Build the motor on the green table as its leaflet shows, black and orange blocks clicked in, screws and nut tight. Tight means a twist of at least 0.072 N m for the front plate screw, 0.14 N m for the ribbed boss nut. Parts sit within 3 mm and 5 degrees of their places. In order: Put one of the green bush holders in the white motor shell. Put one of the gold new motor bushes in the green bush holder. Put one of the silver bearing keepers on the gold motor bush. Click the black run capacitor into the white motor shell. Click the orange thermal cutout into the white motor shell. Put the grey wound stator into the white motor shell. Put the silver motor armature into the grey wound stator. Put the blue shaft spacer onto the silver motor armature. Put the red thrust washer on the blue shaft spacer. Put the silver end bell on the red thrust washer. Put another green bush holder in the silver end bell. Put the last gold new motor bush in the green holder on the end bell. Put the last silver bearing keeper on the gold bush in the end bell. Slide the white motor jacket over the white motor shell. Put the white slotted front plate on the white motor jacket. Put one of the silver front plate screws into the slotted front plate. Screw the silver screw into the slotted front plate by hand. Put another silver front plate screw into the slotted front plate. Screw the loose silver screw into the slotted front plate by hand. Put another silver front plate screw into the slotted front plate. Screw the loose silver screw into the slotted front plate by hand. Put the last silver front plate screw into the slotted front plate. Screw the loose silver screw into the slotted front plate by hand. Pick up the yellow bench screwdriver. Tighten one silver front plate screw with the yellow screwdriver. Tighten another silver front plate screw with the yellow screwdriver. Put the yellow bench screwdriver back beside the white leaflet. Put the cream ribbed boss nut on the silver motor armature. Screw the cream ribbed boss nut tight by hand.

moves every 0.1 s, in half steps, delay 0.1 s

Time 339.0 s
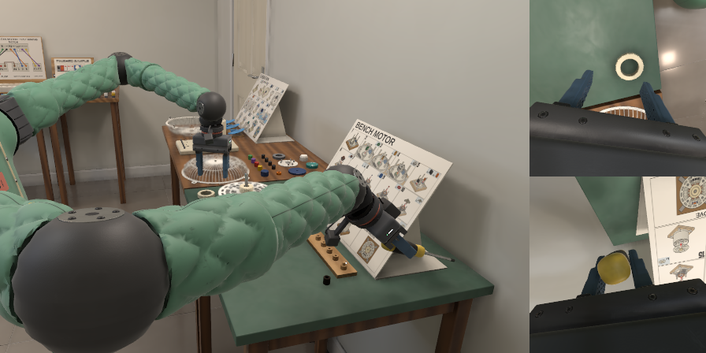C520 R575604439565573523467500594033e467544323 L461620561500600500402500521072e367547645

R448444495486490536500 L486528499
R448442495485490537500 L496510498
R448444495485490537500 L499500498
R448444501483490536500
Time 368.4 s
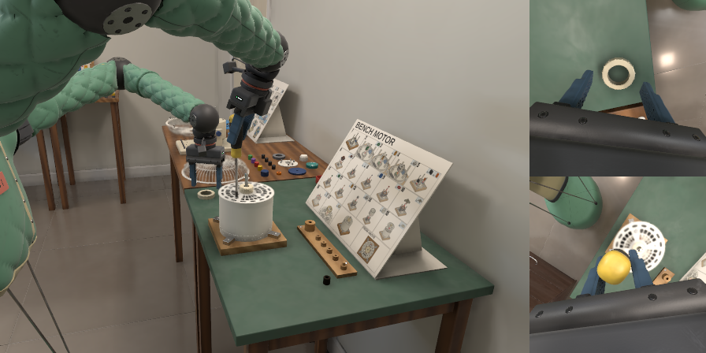C520 R487566488470594518550500586034e460487362 L459625561500600499402500519072e367549645

R499500498498540501500
R499498498497534500500
R499498498499526498500
R499498496500520500500
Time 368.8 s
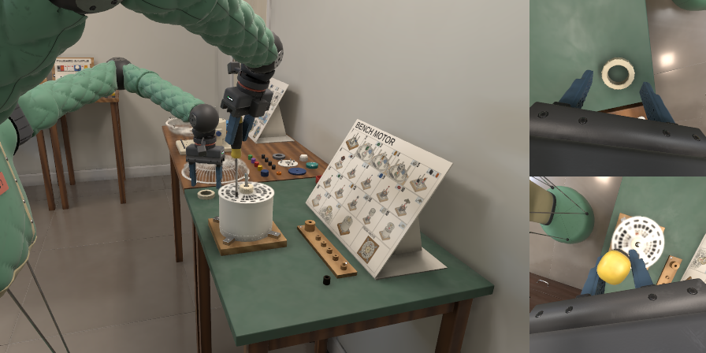C520 R487566489476594524569500572034e456483361 L459625561500600499402500519072e366549645

R499498496500516500500
R499498496500510500500
R499498498498506501500
hold
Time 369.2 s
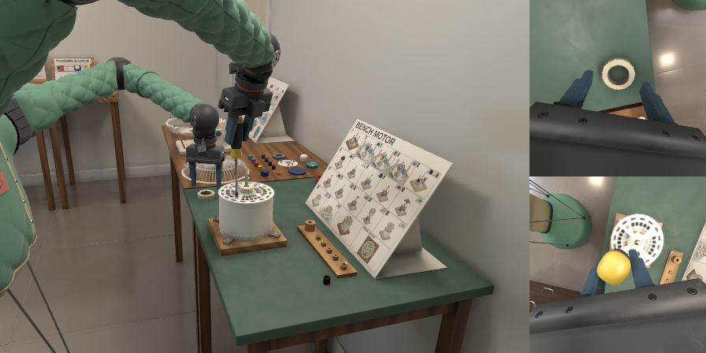C520 R487566488477594525574500567034e454482360 L459625561500600499402500519072e367549645

R499498498500504500500
R497498497
hold
R497498497500500500490
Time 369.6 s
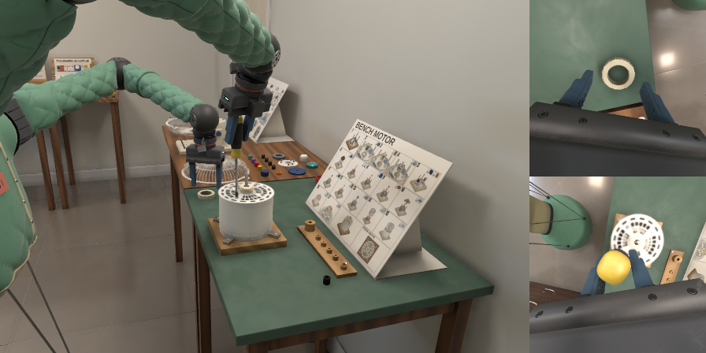C520 R487566489477594526575500566034e454481360 L459625561500600499402500519072e367549645

R497496497500496500500
R497494497500494500500
R499486496500494500500
R501472492500496500500
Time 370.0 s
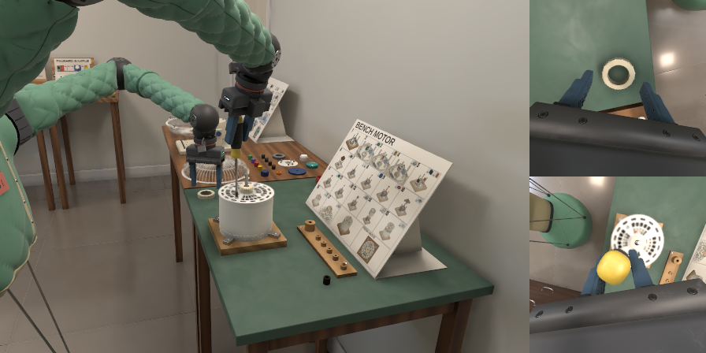C520 R487566488476594525573500569033e455482360 L459625561500600499402500519072e367549645

R515450468500492500500
R532436440500484500500
R553454424496476495500
R566488427491470489500e514518495
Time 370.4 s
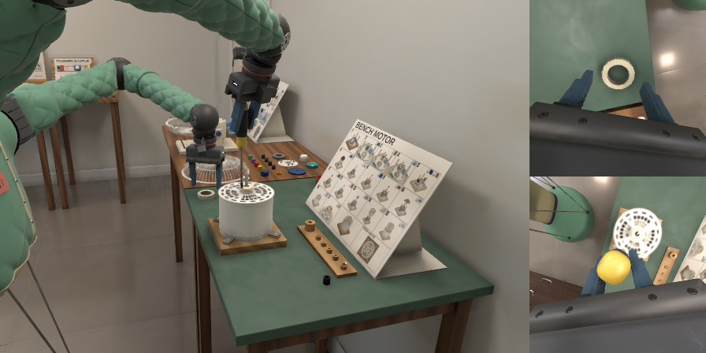C520 R494556479475594521565500576033e453484353 L459625561500600500402501519072e367549645

R575518434487468485500e521518509
R580530436487466482500e524522509
R582538436489466481500
R582536436490468479500
